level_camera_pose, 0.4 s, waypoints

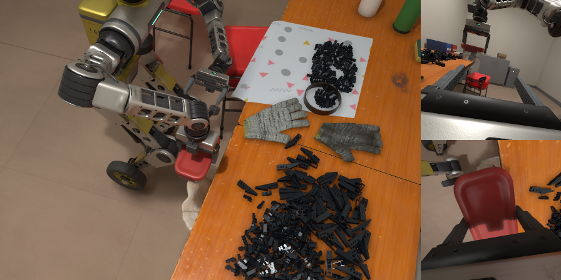R -13 1037 575, 1 100 2, 93 0 -36, 97. L -2 1089 832, -36 -21 -91, -93 0 37, 110. Camera 1909, 2 86 51, 100 -2 0
R497759394501600502593500464097 L499772458464479409407500537110

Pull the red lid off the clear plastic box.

R491757421501600503593500464079
